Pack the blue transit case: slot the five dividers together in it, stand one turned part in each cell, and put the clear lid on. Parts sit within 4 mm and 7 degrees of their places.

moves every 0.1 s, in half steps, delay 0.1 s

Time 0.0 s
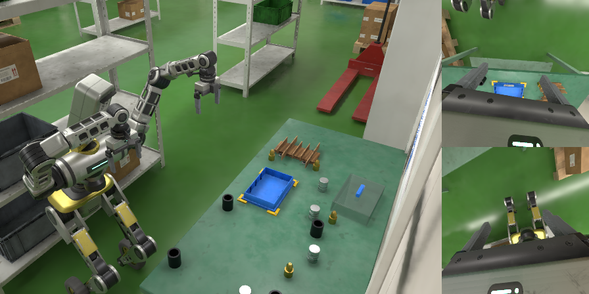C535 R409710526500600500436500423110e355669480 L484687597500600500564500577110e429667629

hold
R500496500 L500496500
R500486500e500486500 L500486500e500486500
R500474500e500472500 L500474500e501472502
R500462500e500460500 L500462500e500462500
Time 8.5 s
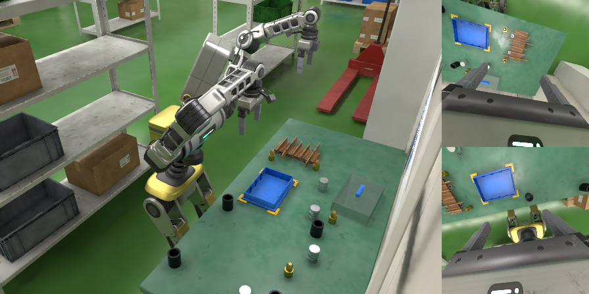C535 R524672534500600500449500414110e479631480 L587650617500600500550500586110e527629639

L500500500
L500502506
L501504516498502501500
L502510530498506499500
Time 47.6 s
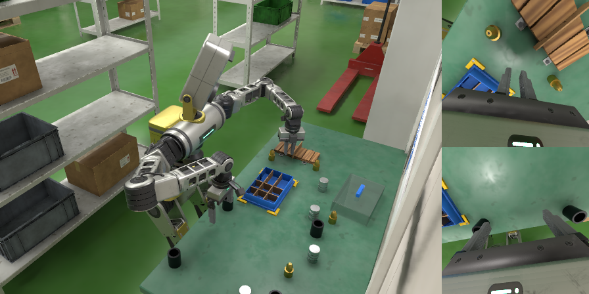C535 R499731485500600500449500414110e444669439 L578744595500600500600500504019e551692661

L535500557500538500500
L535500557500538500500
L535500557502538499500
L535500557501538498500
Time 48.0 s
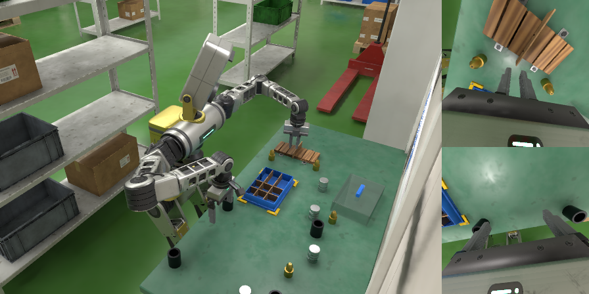C535 R499731485500600500449500414110e444669439 L586744608499600500597500476019e545691666

L534504555499536498500
L527512544500532500500
L519522530500526500500
L511526516500514500500
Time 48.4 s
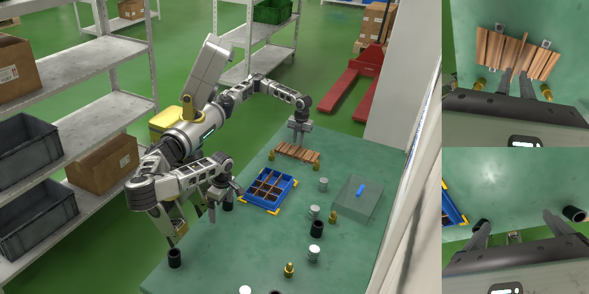C535 R499731485500600500449500414110e444669439 L592746618500600500588500453019e541690669

L504524505
L500514500
hold
hold
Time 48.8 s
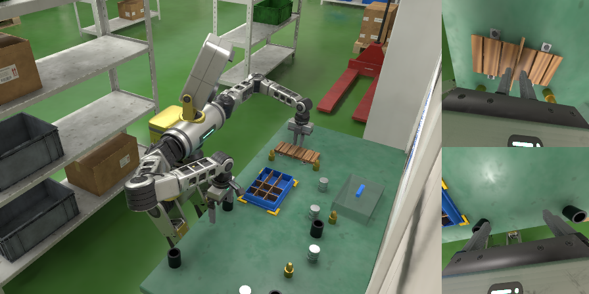C535 R499731485500600500449500414110e444669439 L593750620500600500586500449019e541690669

L499512498
L499522498502502499500
L499530498
L499530498
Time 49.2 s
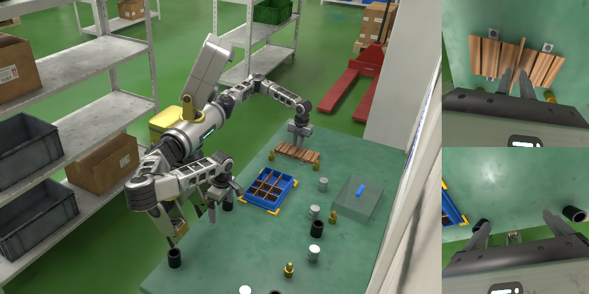C535 R499731485500600500449500414110e444669439 L593753619500600501586500449019e541691669

L500520500
hold
hold
hold
L500500500500500500481
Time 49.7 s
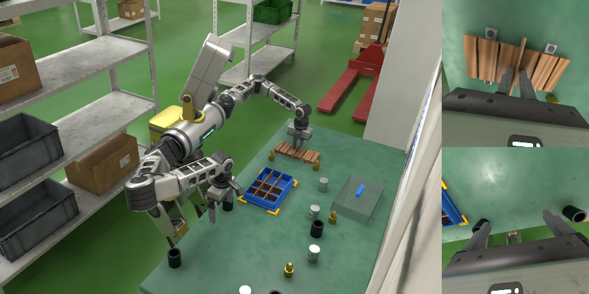C535 R499731485500600500449500414110e444669439 L593757619500600501586500449019e542691669

hold
hold
hold
L498482501
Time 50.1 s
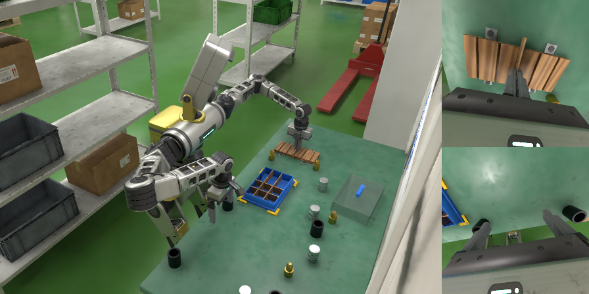C535 R499731485500600500449500414110e444669439 L593757619500600501586500449002e542691669

L498454499500502500500
L492440488500510500500
L485446475498526501500
L479460462500536500500
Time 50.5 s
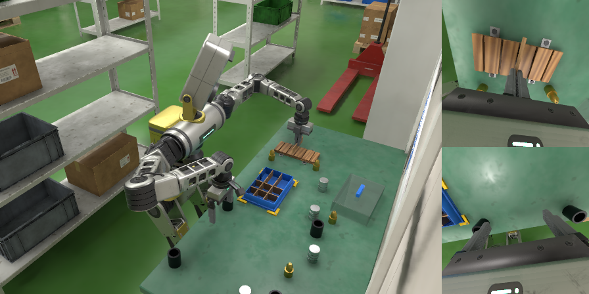C535 R499731485500600500449500414110e444669439 L592747618500600500583500444002e541690669

L475472455500538500500
L469482451500538500500
L469486451500538500500
L469492449500540500500
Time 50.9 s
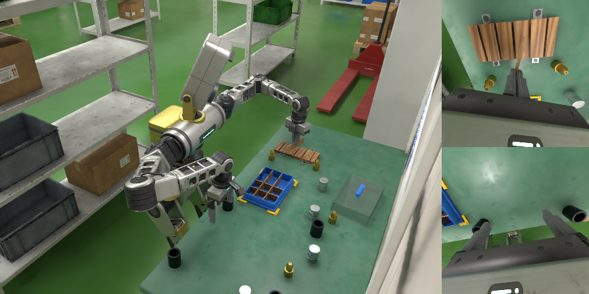C535 R499731485500600500449500414110e444669439 L587742609501600500566500425002e544691667

L469496449500540500500e524498481
Re500494500 L469498449500538500500e525496478
L467498449498538501500
L467500449499538502500
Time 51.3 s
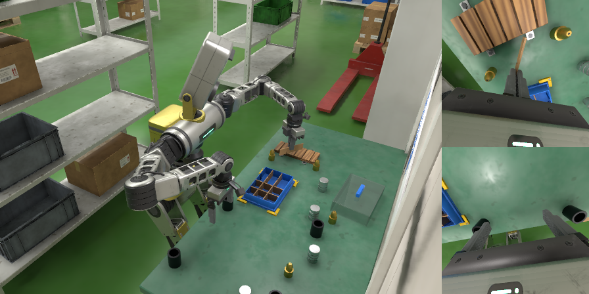C535 R499731485500600500449500414110e444668439 L579741597501600500538500408002e549691663

L469500449501538502500
L469500449500538500500
L469500449500538500500
L469500449500538500500e533500462
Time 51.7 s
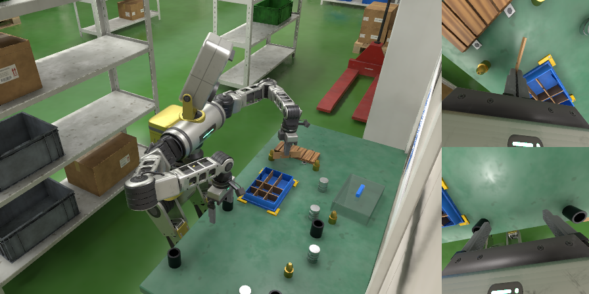C535 R499731485500600500449500414110e444668439 L572741586500600500510500401002e556692657

L468500447498538501500e532496460
L468500447498538501500
L467502449500538500500
L467504449500540500500
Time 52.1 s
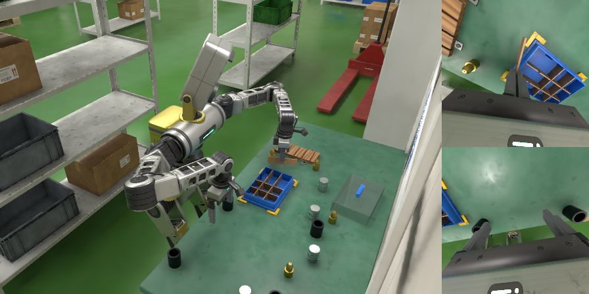C535 R499731485500600500449500414110e444669439 L565741574500600500481500402002e563692648

L469506449500540500500
L472508452500536500500
L473514458498530501500
L481518470498520501500
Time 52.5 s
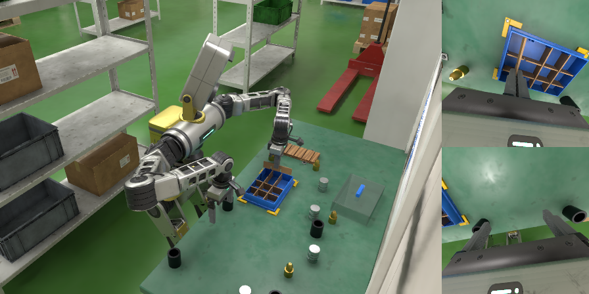C535 R499731485500600500449500414110e444669439 L559742564500600500455500411002e569693636

L490522486500510500500
L499518496
L500510500
hold
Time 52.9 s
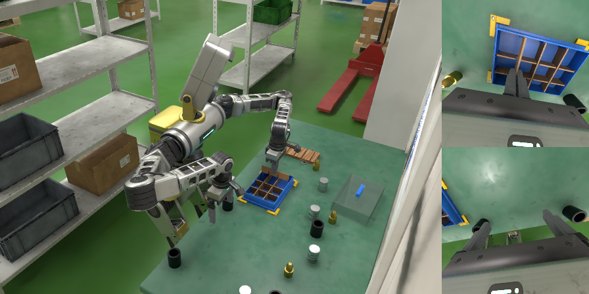C535 R499731485500600500449500414110e444669439 L557746561500600500448500414002e571695631

hold
hold
L500512500
L500526500
L500536500
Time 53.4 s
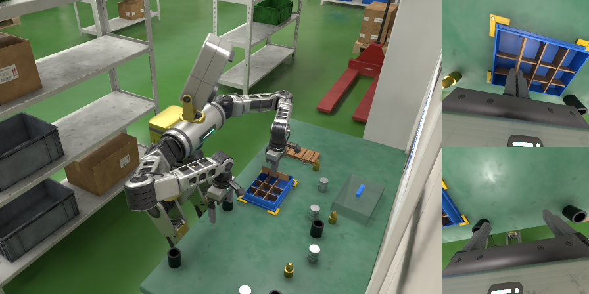C535 R499731485500600500449500414110e444669439 L557747561500600500449500414002e570696632

L500540500
L500538500
L500532500
L500520500
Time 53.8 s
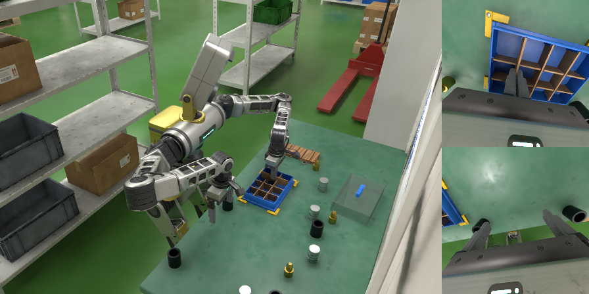C535 R499731485500600500449500414110e444669439 L557755561500600500449500414002e570699632

hold
hold
hold
L500502500500500500540
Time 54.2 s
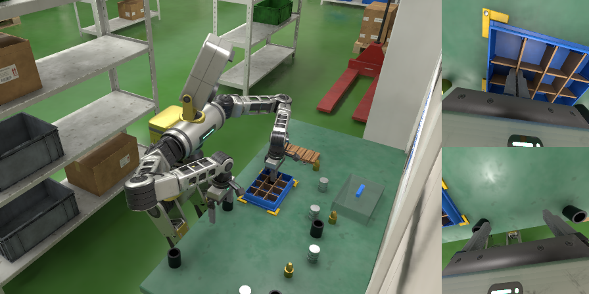C535 R499731485500600500449500414110e444669439 L557757561500600500449500414002e570700632

L500502500500500500540
L500500500500500500540
L500500500500500500519
hold
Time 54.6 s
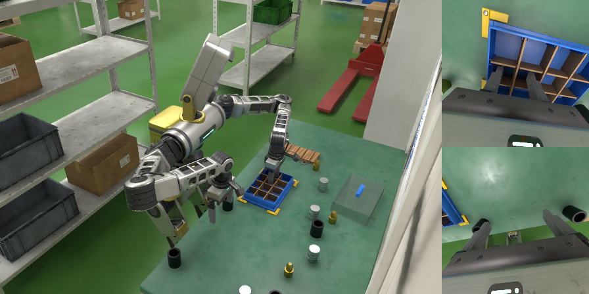C535 R499731485500600500449500414110e444669439 L557757561500600500449500414050e570701632

hold
R498500486 L500484500
R497500461 L500454500
R495500439500502500500 L490432493
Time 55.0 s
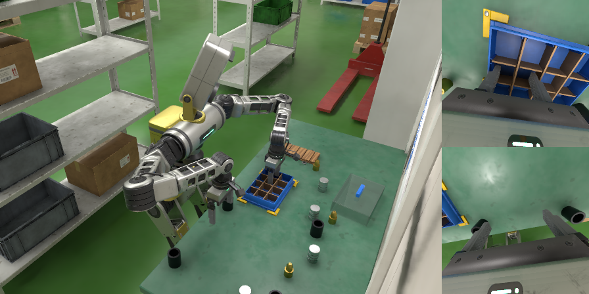C535 R499731483500600500449500414110e443669439 L557755561500600500449500414061e570700632

R493500423 L473426479e513464467
R494502421498502501500 L452438464
R495502424498502501500 L432462451
R496500435 L419484442
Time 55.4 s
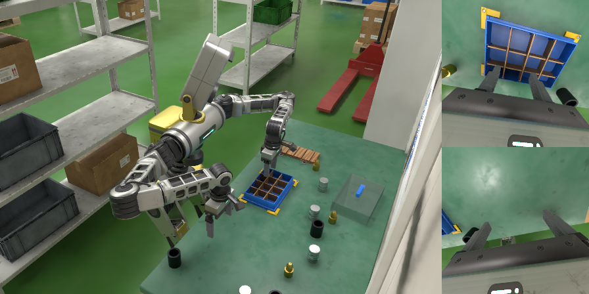C535 R498731467500600500448500414110e433675438 L550741555501600500449500414061e573694625

R495500447500502500500 L416496439
R496500466 L416500439
R500500485 L416500439
L416500439
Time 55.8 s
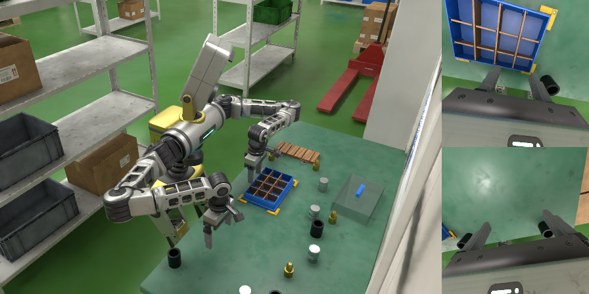C535 R497731457500600501447501415110e428679439 L534740543501600500449500414061e575693602

L416500439
L421502441
L428504446
L442508456e469496434
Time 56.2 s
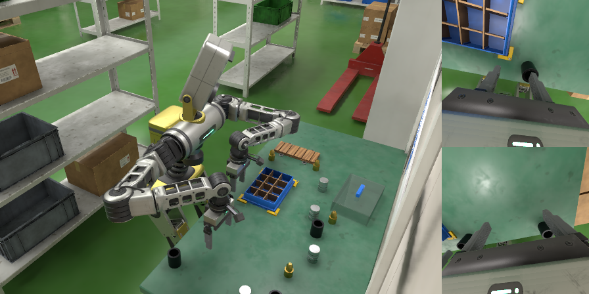C535 R498731457500600500447500415110e428679439 L514740529501600500449501414061e569693578

Re498494501 L458514468
R500498500 L476522482
L490524495
L498520501
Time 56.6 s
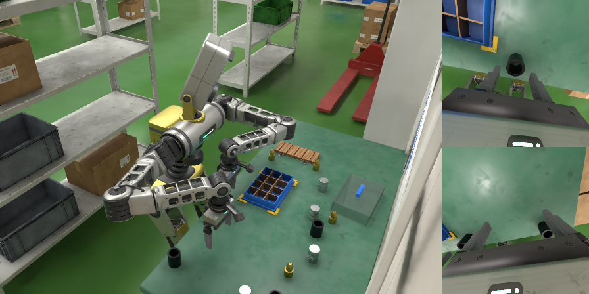C535 R497731457500600500447500415110e428678439 L506744523501600500449500414061e563693567

L500510500
hold
hold
hold
L500512500
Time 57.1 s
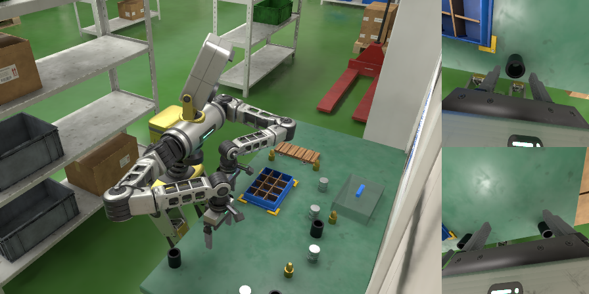C535 R497731457500600500447500415110e428678439 L506746523500600500449500414061e563694567

L500526500
L502536499
L502536499
L500524500
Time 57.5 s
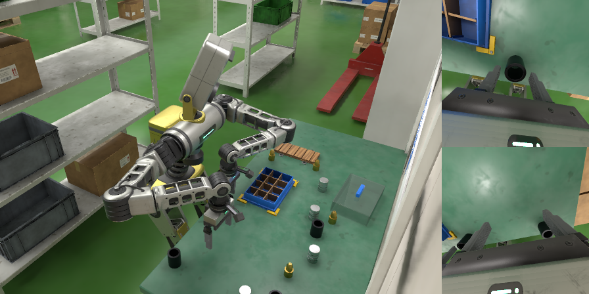C535 R497731457500600500447500415110e428678439 L506750523500600500449500414061e563697567

hold
hold
hold
L500500500500498500460
L500500500500498500460
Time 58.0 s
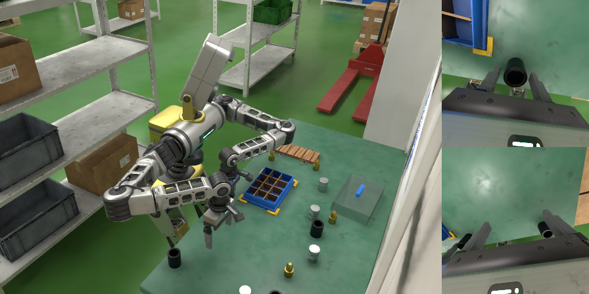C535 R497731457500600500447500415110e428678439 L506754523500600500449500414061e563698567

L500500500500500500460
L500500500500500500490
L500484500500500500490
L504458501500500500490
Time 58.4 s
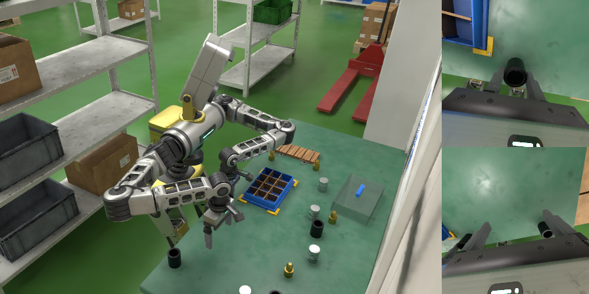C535 R498731457500600500447500415110e428678439 L506754523500600500449500414044e563698567

L519436507
L538428518
L560436529
L576454534
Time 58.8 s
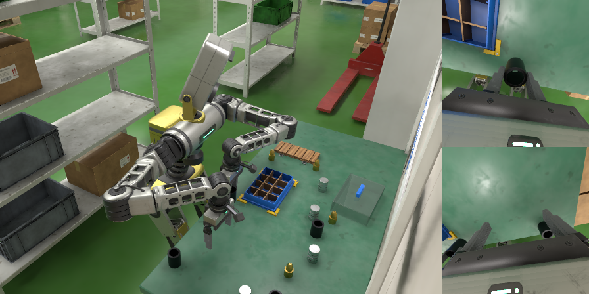C535 R497731457500600500447500415110e428678439 L510742525500600500449500414044e566693571

L586472538
L591486541
L591492541
L591498543
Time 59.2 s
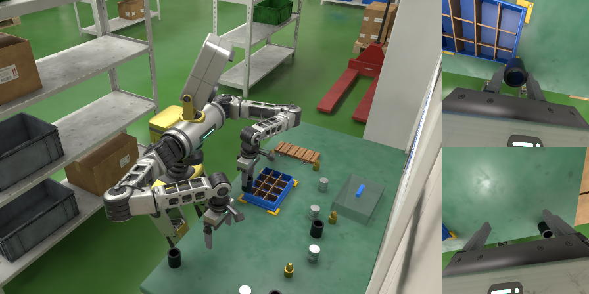C535 R498731457500600500447500415110e428678439 L526735532500600500449500414044e573690589

L591500543
L591500541
L584502538
L576504534
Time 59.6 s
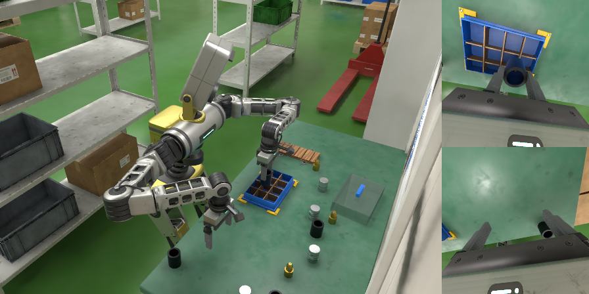C535 R498731457500600500447500415110e428678439 L548735542500600500449500414044e575692608

L565506529
L550512521
L531518514
L512520505
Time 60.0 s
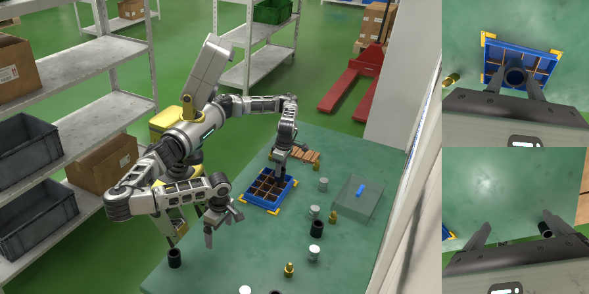C535 R498731457500600500447500415110e428678439 L562737549500600500449500414044e574693619

L502516501
hold
hold
hold
